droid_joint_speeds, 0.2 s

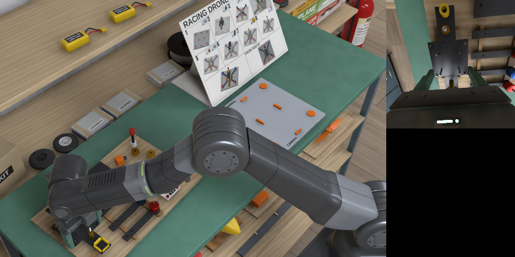R joints -45 62 49 0 68 38, 585 431 918, 0 0 -100, 11 -99 0, 83. Torso joints 497. Base. Camera -73 733 2004, 47 -50 -73, -72 -70 1

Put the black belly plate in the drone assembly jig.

[0.12, -0.38, 0.31, 0.00, 0.08, -0.09, 0.33, -0.001, 0.000, 0.000, 0.00]
